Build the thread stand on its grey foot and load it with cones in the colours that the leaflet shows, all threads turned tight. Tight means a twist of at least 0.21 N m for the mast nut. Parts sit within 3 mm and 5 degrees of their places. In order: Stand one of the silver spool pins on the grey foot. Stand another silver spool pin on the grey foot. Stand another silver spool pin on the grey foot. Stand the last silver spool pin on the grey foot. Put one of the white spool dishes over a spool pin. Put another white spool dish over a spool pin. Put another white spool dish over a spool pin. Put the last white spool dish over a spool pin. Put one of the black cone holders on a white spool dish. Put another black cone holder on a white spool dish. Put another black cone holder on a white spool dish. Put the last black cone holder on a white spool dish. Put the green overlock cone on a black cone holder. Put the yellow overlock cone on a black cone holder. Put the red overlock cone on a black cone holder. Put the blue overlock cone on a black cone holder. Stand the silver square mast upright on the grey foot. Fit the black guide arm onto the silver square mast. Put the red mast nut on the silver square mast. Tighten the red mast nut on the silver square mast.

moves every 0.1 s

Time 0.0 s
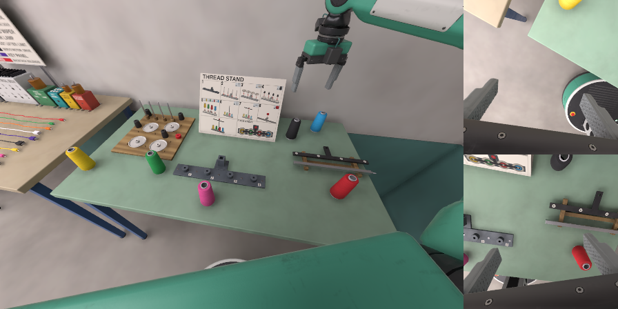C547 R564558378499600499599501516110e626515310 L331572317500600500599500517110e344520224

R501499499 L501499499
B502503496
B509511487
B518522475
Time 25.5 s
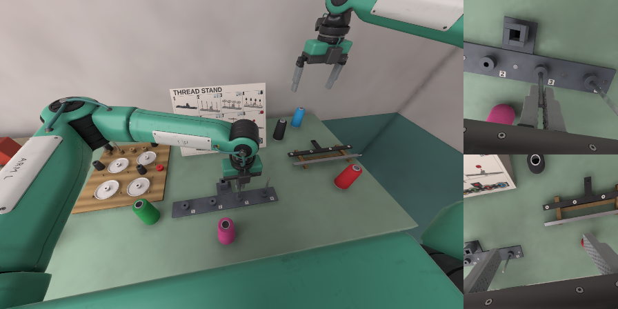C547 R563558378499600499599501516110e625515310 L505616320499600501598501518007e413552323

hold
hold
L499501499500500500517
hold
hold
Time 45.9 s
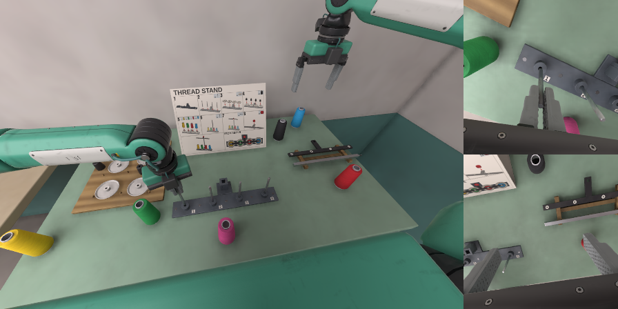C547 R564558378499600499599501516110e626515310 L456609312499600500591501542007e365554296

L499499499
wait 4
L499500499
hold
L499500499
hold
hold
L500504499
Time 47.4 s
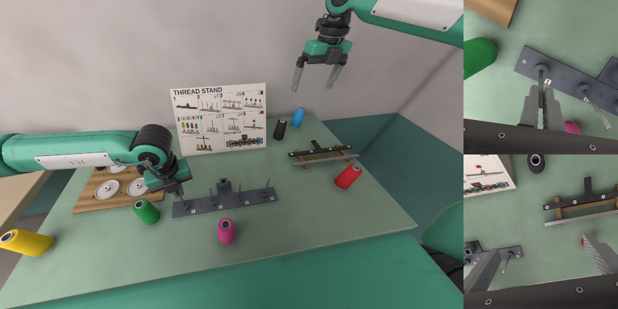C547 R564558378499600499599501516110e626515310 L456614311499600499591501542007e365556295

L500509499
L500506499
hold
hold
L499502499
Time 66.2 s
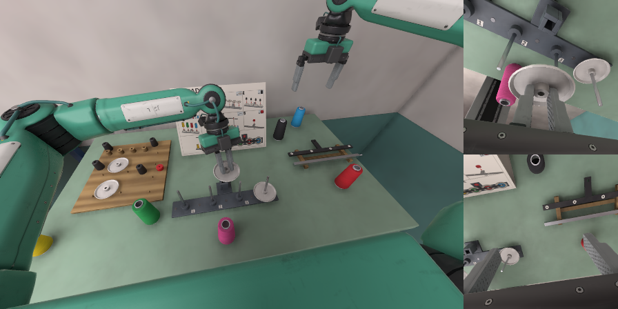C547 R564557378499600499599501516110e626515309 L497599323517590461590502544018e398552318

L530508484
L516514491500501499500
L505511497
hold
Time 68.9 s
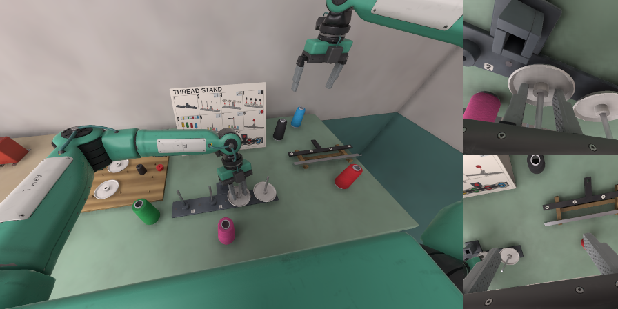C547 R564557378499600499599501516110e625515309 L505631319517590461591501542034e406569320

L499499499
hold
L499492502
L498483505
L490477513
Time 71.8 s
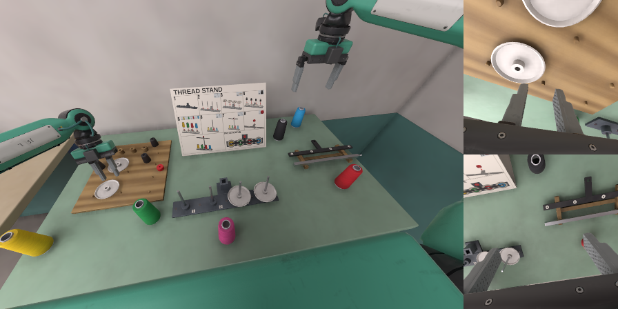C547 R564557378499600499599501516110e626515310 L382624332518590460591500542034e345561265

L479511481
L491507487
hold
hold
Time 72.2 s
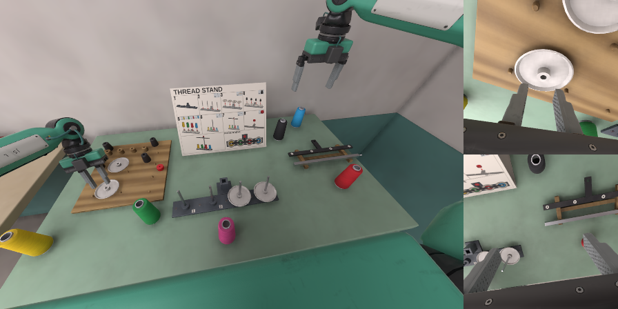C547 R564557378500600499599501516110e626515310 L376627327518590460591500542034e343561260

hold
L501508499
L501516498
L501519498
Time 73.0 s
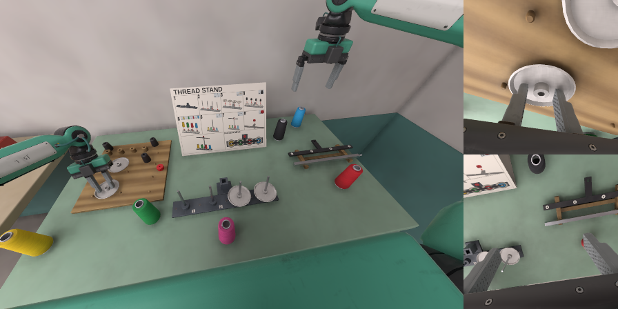C547 R564557378500600499599501516110e626515310 L376635327518590461591500542034e343563260

L500499500500500500466
hold
hold
hold
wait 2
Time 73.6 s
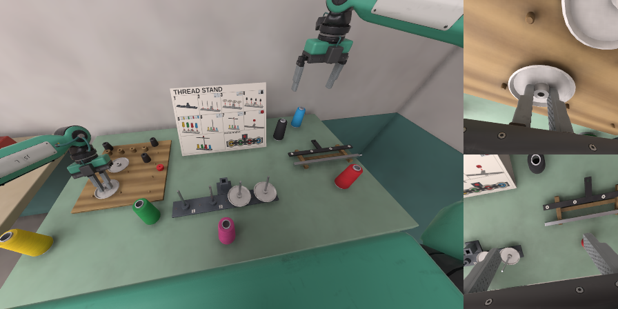C547 R564557378499600499599501516110e626515310 L376635327518590461591500542019e343563261

L503488499
L507478498
L520472496
L534471494
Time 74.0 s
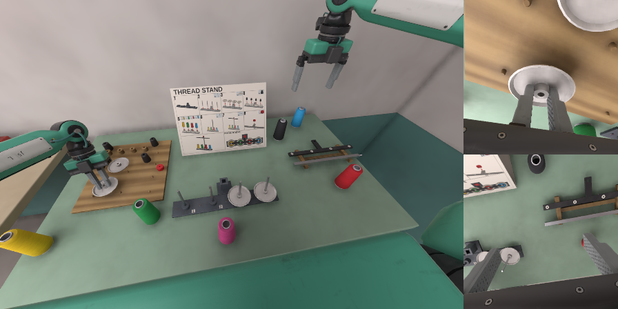C547 R564557378500600499599501516110e626515310 L378629327518590461591500542019e343562260

L544471494e503491509
L548474494e505490514
L550477493
L550478493
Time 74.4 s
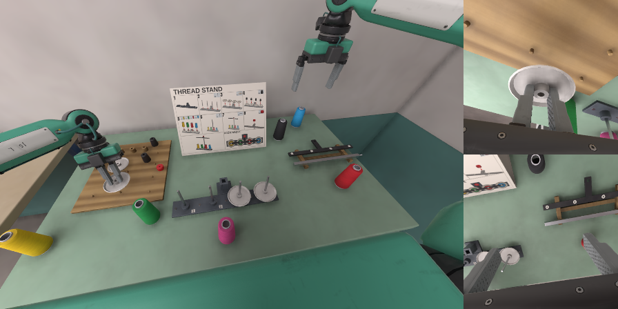C547 R564557378500600499599501516110e626515310 L399617324517590461591501542019e345558264

L551478493
L551480493
L551481493
L551482493e515493527
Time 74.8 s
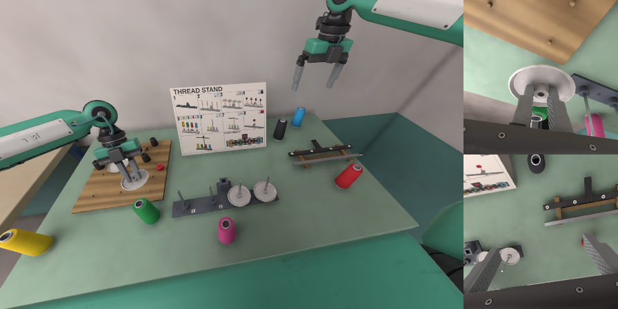C547 R564557378500600499599501516110e626515310 L420609322517590461591501542019e349556274

L551482493e517491528
L552483492e522492532
L552485492e522494531
L553485493e525493532
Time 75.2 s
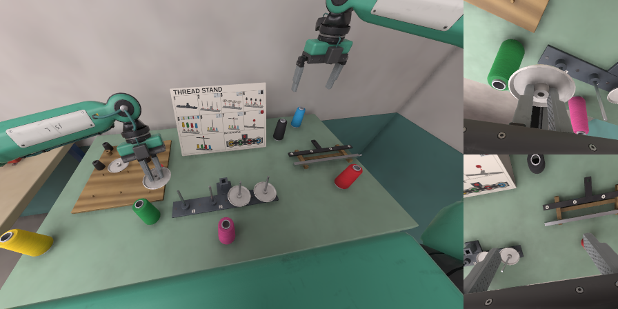C547 R564558378499600499599501516110e626515310 L442603319517590461591501542019e357553286

L552487493e529493533
L553488492e532493533
L553490492
L553494492
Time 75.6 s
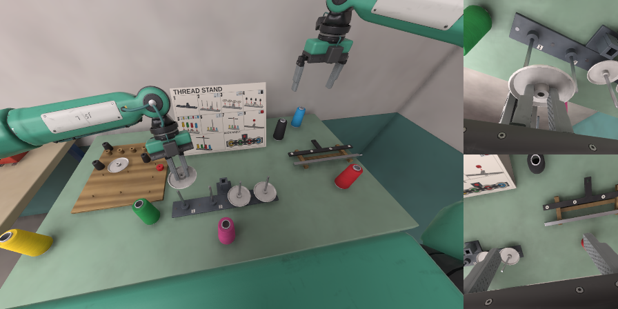C547 R564557378499600499599501516110e626515310 L464597317517590461591501542019e370549300

L548501493
L539508494
L525515496
L511517498e508508506
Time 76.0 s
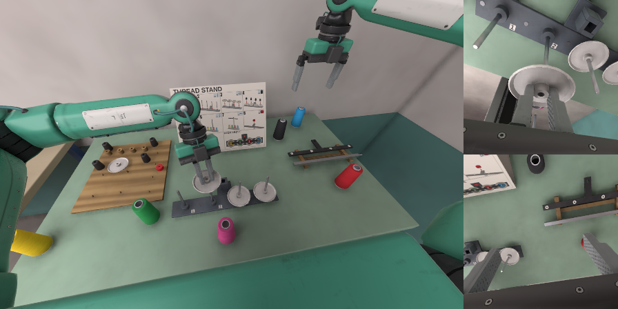C547 R564557378499600499599501516110e625515309 L480599315517590461591501542019e382551309

L502512499
hold
hold
hold
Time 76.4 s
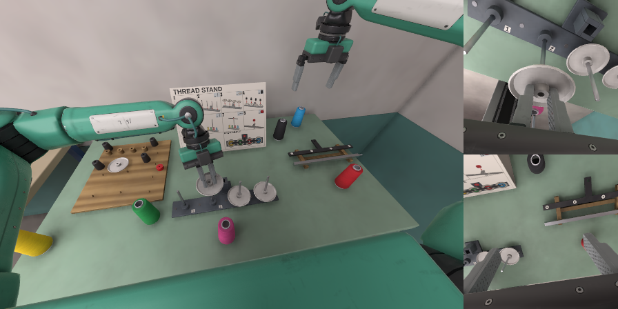C547 R564557378499600499599501516110e626515310 L482603315517590461591501542019e383552310

L499505499
L498511498500500501500
L498518498
L498524499
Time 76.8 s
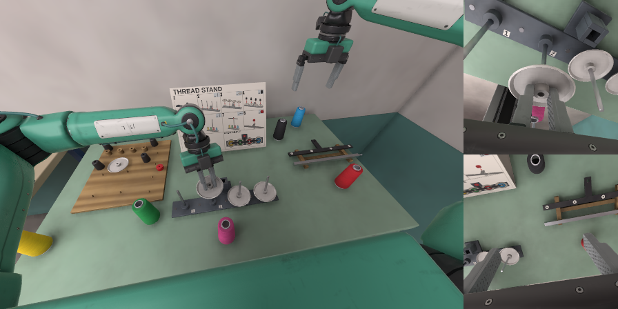C547 R564557378499600499599501516110e626515310 L481609314517591461591502542019e383554310

L499536499
L499543500e503522501
L499541499
L499532499
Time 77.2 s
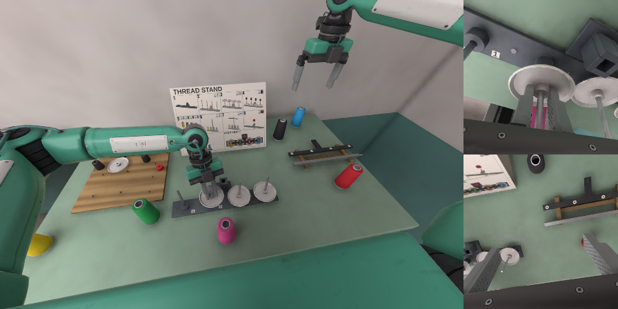C547 R564557378499600499599501516110e626515309 L481626314517590461591502542019e383562310

L499523499
L499515499
L500507499
L500502499
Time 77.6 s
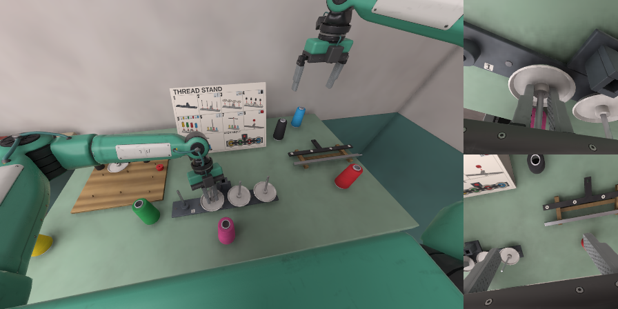C547 R564557378499600499599501516110e626515309 L481631314517591461591502542019e384567310

hold
hold
L499500499500500500515
hold
hold
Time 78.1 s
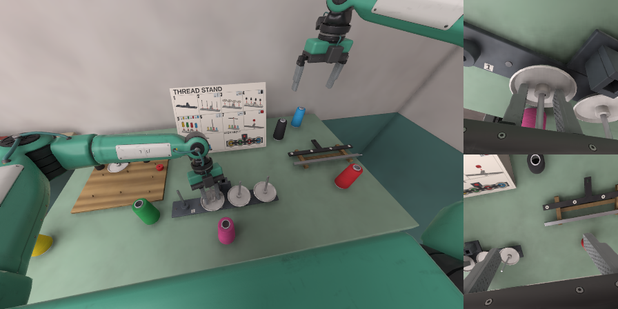C547 R564557378499600499599501516110e626515310 L481631314517590461591502542034e384567310

hold
L500495501
L500487503
L497482511500499500500
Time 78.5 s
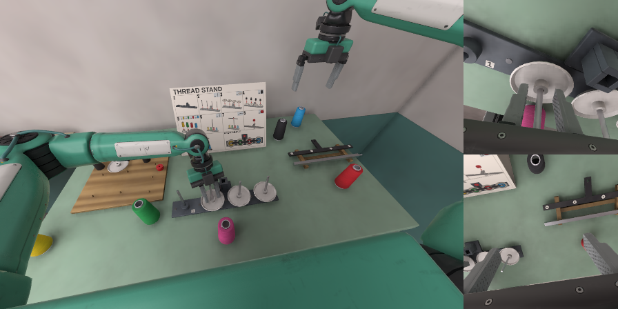C547 R564557378499600499599501516110e626515309 L481628316517590461591502542034e384566310

L492483522500498500500
L482486530500498500500
L470488533500497499500e487491492
L461490533500497500500
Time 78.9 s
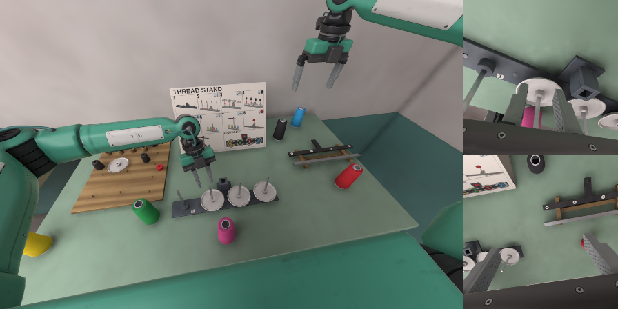C547 R564557378499600499599501516110e625515309 L472623329519590461589501546034e380562308

L456492530501497500500
L454494528501497500500
L453495526500497500500
L452495525500497500500
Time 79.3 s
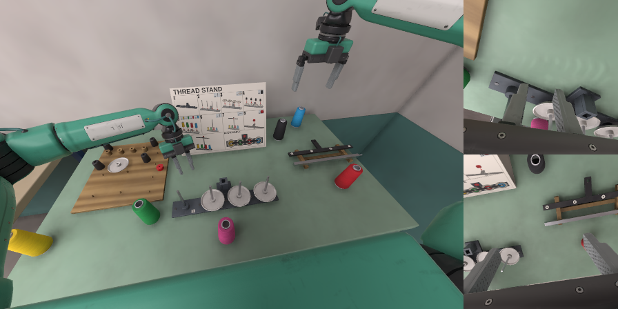C547 R564557378499600499599501516110e626515309 L453621341521590462587501549034e372560302

L452496523500497500500
L451497521501497500500e485496486
L450499520501497500500e488496489
L449499519500497500500e489497489
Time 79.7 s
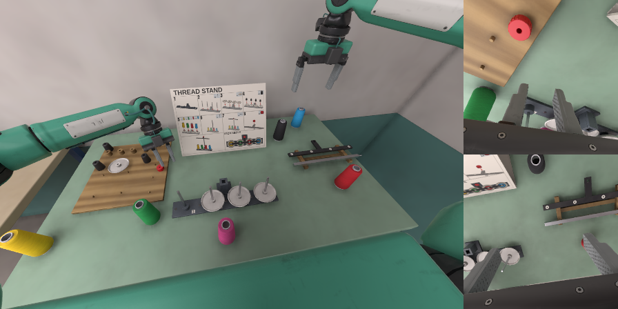C547 R564557378499600499599501516110e626514310 L433620350523590463585500553034e365559296

L450500518500497500500
L449499518500497501500
L449501515500497501500
L448502515501497500500
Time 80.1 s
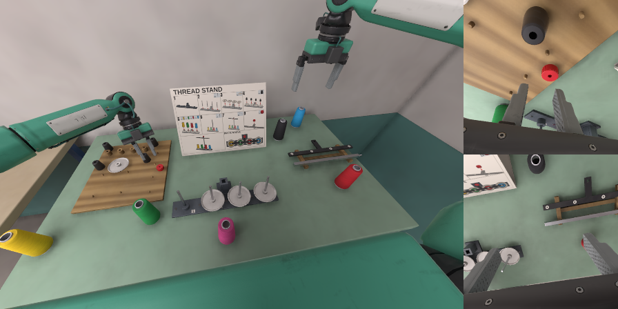C547 R564557378499600499599501516110e626515309 L411620357524590464582501557034e362559291

L448503513501497500500
L447504511500496500500
L448504508500497500500e498500497
L449507503500497501500e498500498
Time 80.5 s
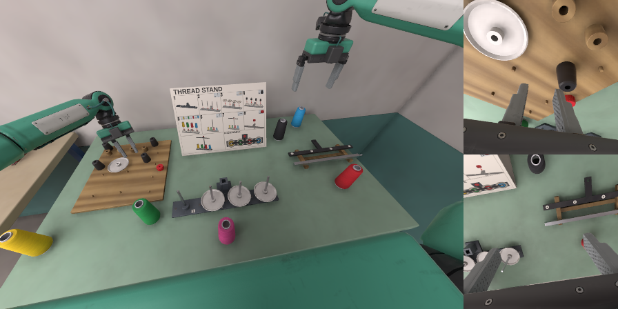C547 R564557378499600499599501516110e626514309 L389622361527590465579500561034e359560289

L450509498500497501500
L458511492501497500500
L470511487501498500500
L484508488
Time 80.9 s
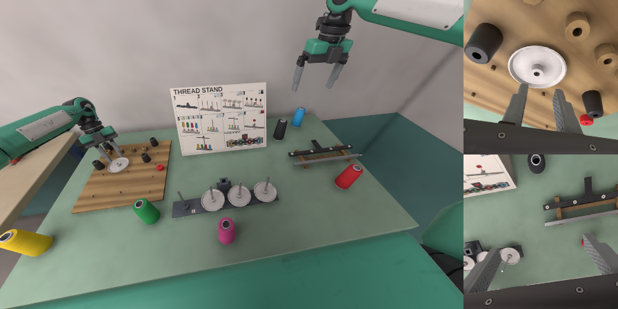C547 R564557378500600499599501516110e626515309 L374626359528590467577499564034e356561284

L494503493
hold
hold
L501499499
hold
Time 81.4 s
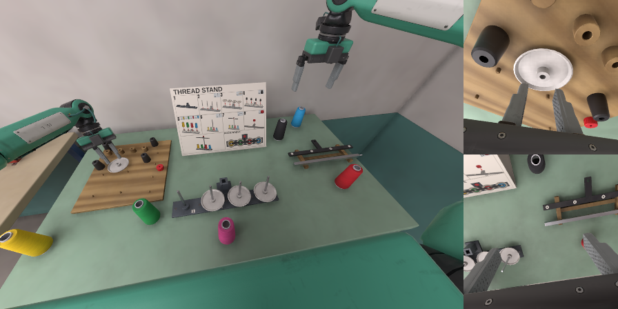C547 R564557378499600499599501516110e626515309 L373627357528590467577500564034e355562283

L501500499
L500508499
L500516499
L500518499
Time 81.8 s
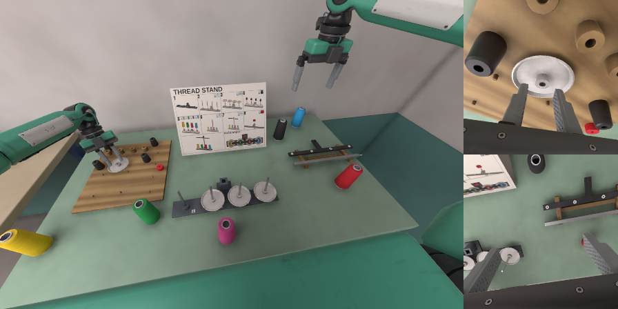C547 R564557378499600499599501516110e626515309 L373632357528590467577500564034e355563283

L500514499
L500507499
hold
hold
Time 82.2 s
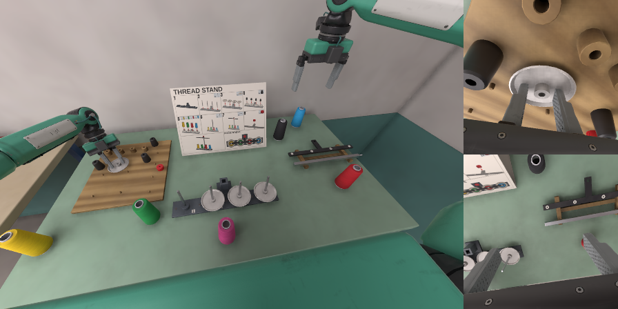C547 R564557378499600499599501516110e626515309 L373635357528590467577500564034e356565284

L501499500500500501466
hold
hold
hold
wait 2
